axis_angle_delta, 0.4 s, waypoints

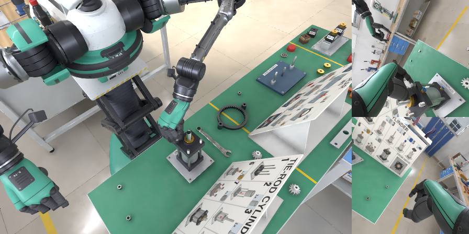R 416 -365 210, -2 0 -100, 100 8 -2, 21, tips 15 22 124, 15 72 125, 6 43 74, -10 40 67, -22 39 60. L 461 -25 151, 38 -4 -93, 13 99 1, 1, tips 16 -36 124, 16 -59 125, 6 -44 65, -10 -41 57, -22 -41 52. Base. Camera 756 -223 733, -50 34 -80, 65 76 -8

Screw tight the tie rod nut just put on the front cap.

right position: 0.1 0.0 0.0; rotation: -0.27 0.83 -0.49 0.2; gripper: 2.1; thumb: 0.0 0.0 0.0; index: 0.0 0.0 0.0; middle: 0.0 0.1 0.0; ring: 0.0 0.0 0.0; little: 0.1 0.0 -0.1
left position: 0.1 0.0 0.1; rotation: -0.02 0.01 -1.00 18.0; gripper: 0.0; thumb: 0.0 -1.2 -0.4; index: 0.2 1.1 -0.3; middle: 0.0 -0.1 -0.2; ring: 0.0 -0.1 -0.1; little: 0.0 -0.1 -0.1
base: 0.0 0.0 0.0
